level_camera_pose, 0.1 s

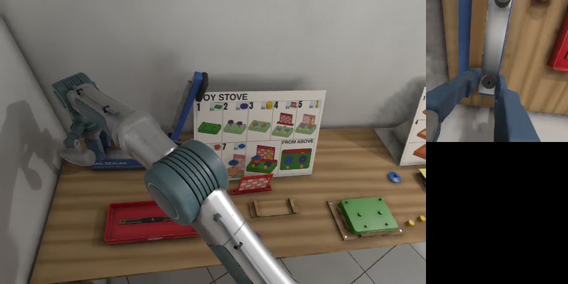R -286 667 460, -1 100 0, -4 0 -100, 31. Base. Camera 752, 7 78 63, 100 -9 0
R429667365499600500496500400031 B500500500

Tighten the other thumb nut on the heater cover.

R430667365499600500545500411031
